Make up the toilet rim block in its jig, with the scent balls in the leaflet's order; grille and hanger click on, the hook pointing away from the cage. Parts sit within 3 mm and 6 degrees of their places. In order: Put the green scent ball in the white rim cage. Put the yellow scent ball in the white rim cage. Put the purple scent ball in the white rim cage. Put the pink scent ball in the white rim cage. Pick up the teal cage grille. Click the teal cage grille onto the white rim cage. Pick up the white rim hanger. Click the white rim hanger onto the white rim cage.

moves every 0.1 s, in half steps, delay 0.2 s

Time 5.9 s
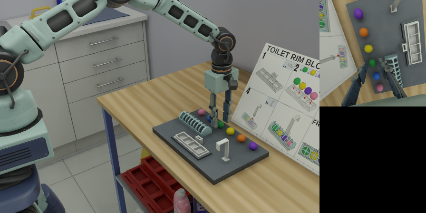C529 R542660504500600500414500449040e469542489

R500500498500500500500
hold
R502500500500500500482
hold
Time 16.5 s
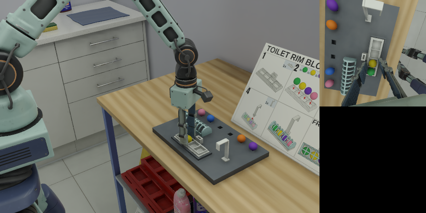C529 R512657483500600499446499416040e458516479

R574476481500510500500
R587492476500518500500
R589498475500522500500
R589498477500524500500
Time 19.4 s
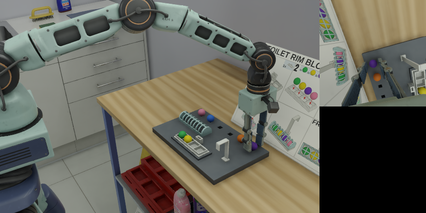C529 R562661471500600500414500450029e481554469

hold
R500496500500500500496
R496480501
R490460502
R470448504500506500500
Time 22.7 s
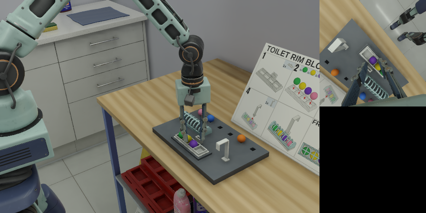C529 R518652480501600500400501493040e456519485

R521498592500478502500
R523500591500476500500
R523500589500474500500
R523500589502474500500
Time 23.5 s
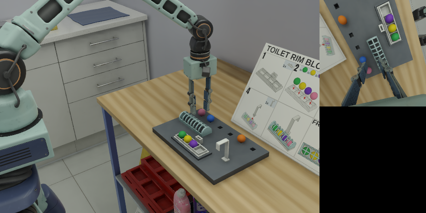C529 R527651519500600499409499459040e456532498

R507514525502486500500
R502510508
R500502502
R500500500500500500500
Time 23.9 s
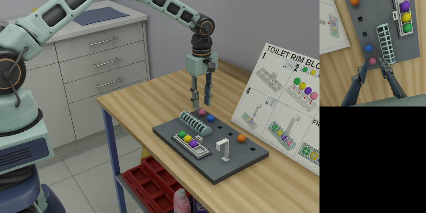C529 R529653526500600500414499449040e458537500

hold
hold
R502510500
R502520500
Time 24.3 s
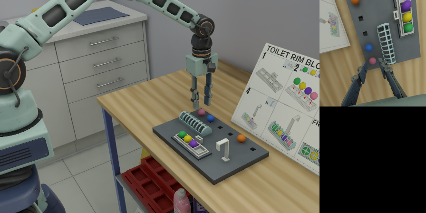C529 R529653526500600499414499449040e458537500

R500526500
R500524500
R500522500
R500518500
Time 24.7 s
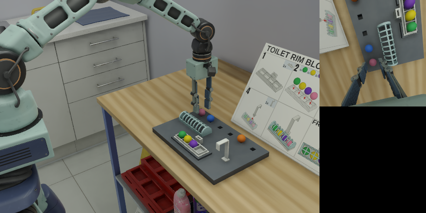C529 R529658526500600499414499449040e459540500

R500510500
hold
hold
R500500500500500498483
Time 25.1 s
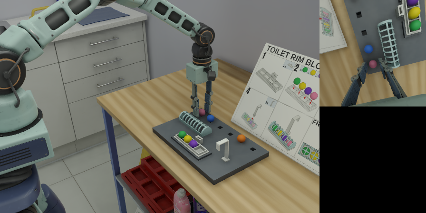C529 R529661526500600499414499449040e460542501

hold
hold
R500500500
R500498500
R500480498
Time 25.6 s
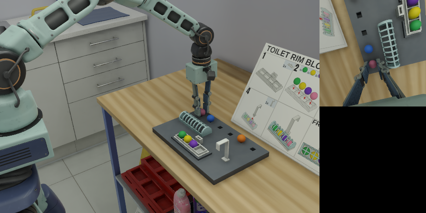C529 R529661526501600499414500449026e459542501

R498460492500500500496
R493448469
R491450445
R489468427
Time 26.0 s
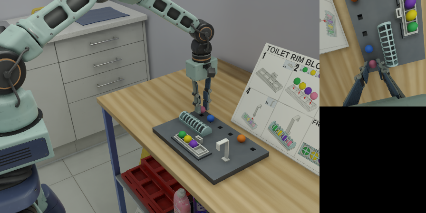C529 R529655525501600499414500449026e457535499

R487488417
R488500415
R488500413
R486500413
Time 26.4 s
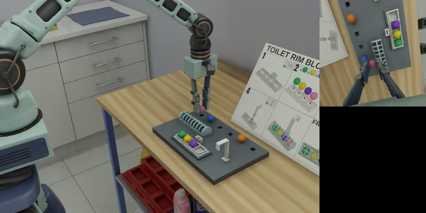C529 R526649508501600500414501449026e457525492

R486500413
R486500415
R486502415
R486506415
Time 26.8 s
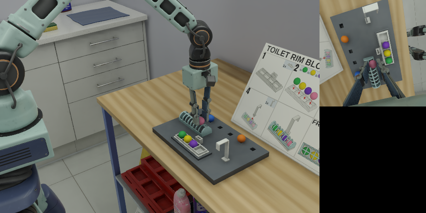C529 R523649489501600500414500449026e457519483

R487514419
R493524446
R497530474
R498530492
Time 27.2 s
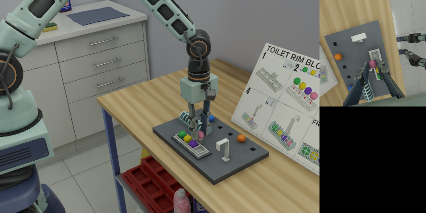C529 R521651471500600500414500449026e460517475

R500522498
R500516500
R500512500
hold
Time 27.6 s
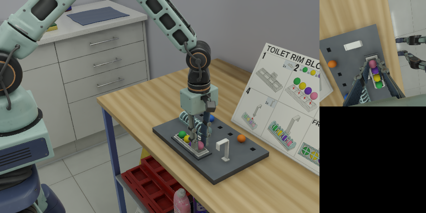C529 R520657470500600499414500449026e462520475

hold
hold
R500500500500500500531
hold
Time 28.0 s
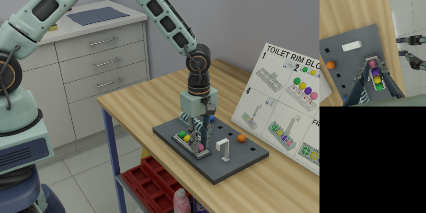C529 R520658470500600499414500449026e463520475

hold
hold
hold
hold
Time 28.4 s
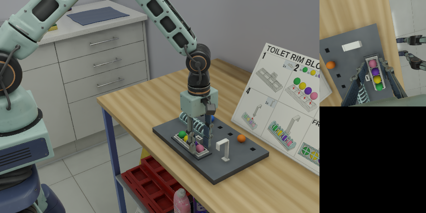C529 R520658470500600499414500449057e463520475

R500490502
R501470504
R503462526
R507470562
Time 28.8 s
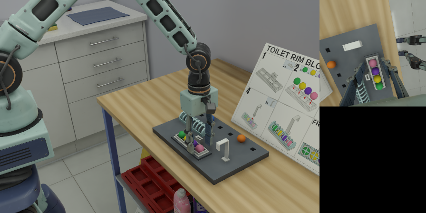C529 R520655470500600499414500449057e461518475

R511484590
R511494602
R510500596
R510502586
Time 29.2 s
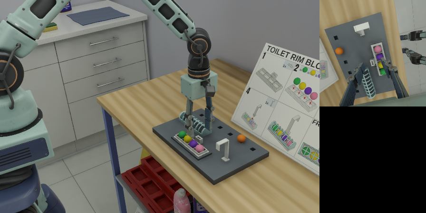C529 R522651487500600499414500449057e458520484

R507504564
R506510540
R504512518
hold
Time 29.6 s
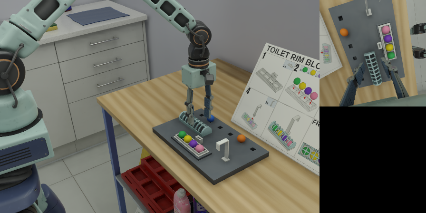C529 R524652502500600499414499449057e457525490

hold
hold
R500514500
R500526500
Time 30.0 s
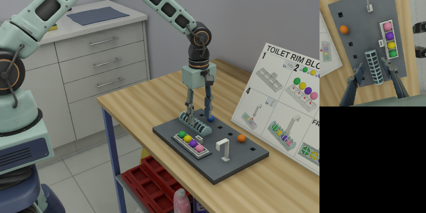C529 R524653502500600499414500449057e457525491

R500532500
R500530500
R500526500
R500520500
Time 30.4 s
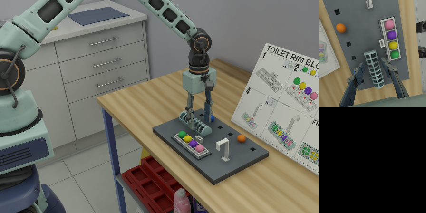C529 R524659502500600499414500449057e459529491

R500510500
hold
hold
hold
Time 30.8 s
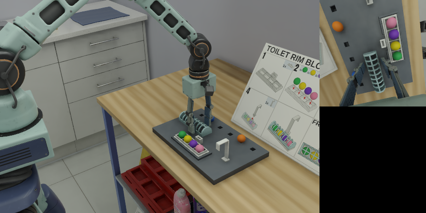C529 R524662502500600499414500449057e460530492

R500500500500500500476
hold
hold
hold
hold
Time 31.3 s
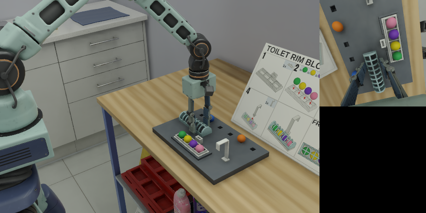C529 R524662502500600499414500449042e460530492

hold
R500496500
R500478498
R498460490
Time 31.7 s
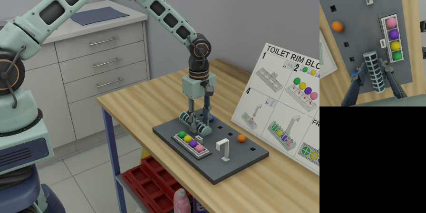C529 R524661502500600499414500449042e460530492

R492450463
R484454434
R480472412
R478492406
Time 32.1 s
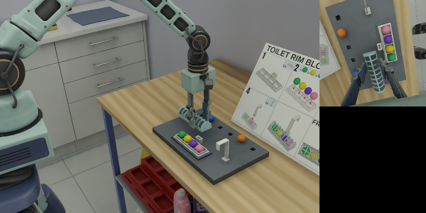C529 R522652495501600499414500449043e457522487

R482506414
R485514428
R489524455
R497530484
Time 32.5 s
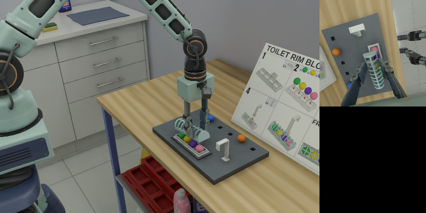C529 R518652476500600500414500449042e458516477

R500518500
hold
hold
hold
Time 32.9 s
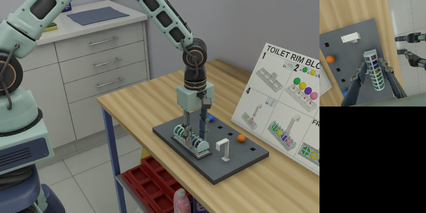C529 R518655474500600500414500450042e460518476

R500500498503500504500
R499498496509500506500
R502496498509498504500
hold
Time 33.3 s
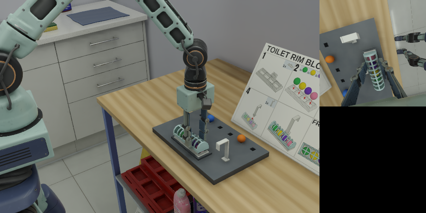C529 R518655473498600503414499449042e461518474

hold
hold
R502504500
R502508500
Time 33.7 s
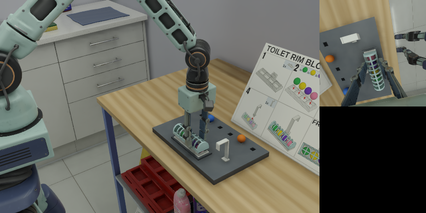C529 R518655473497600504414500449042e462518473

R502510500
R500510500
R500510500
R500508500
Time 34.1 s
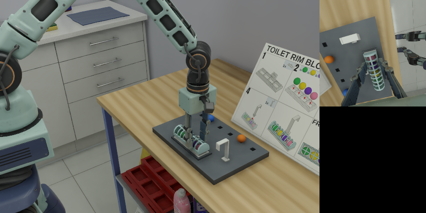C529 R518657473497600504414500449042e463519473

R500506500
hold
hold
R500506500
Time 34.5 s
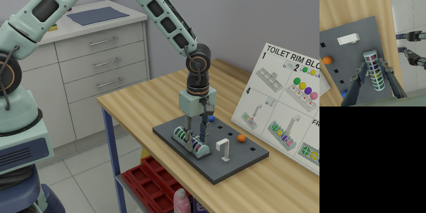C529 R518658473497600504414499449042e464520473

R500514500
R500520500498500500500
R500524500
R500524500
R500522500
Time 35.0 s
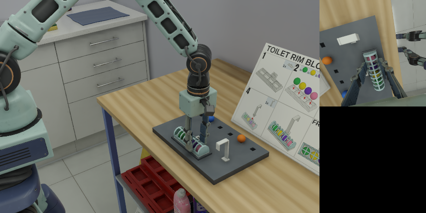C529 R518659473496600504414499449042e464521473

R500516500
R500508500
R500498500
R500492500
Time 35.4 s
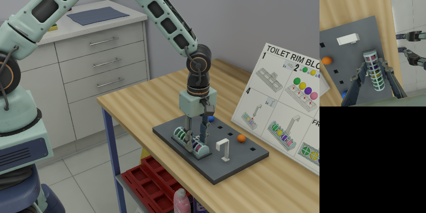C529 R518659473496600504414499449042e464520473

R500490500
hold
hold
hold
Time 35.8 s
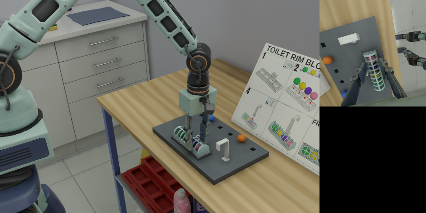C529 R518657473497600504414499449042e463520473

R500504500
R500508500
R500506500
R500502500
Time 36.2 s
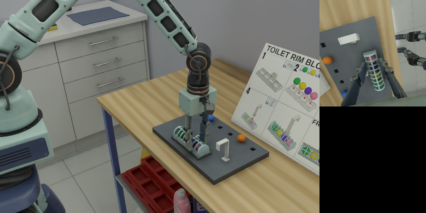C529 R518658473496600504414499449042e463520473

hold
hold
R500500500500500500510
hold
hold
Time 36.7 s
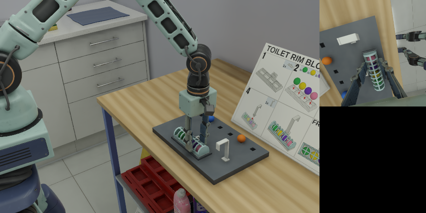C529 R518658473496600504414499449043e464520473

hold
R500488500
R498468500498500498500
R507452494
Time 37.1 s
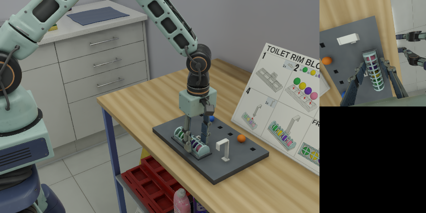C529 R518658473496600504414499449052e463520473

R521444481498500498500
R536448466498500498500
R550458455495500497500
R555470452
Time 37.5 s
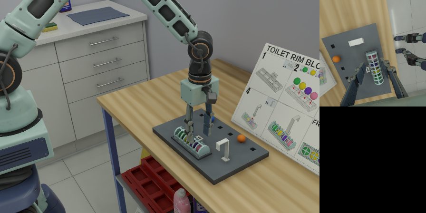C529 R522646469498600502414500449052e459515472

R557476451498502498500
R546484458498502498500
R529496473
R516502487
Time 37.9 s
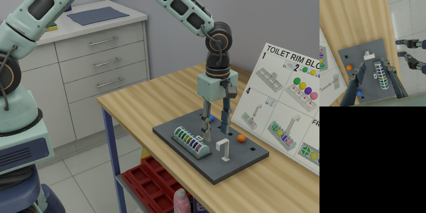C529 R534641459499600500414499450052e463517468

hold
R500502500
hold
hold
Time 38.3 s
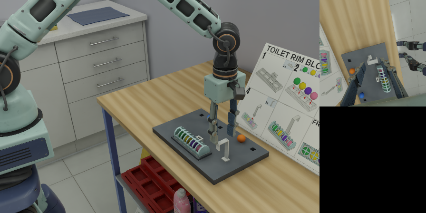C529 R536641458499600499414499450052e465519467

R500510500
R500520500500500498500e506510509
R500524500
R500524500
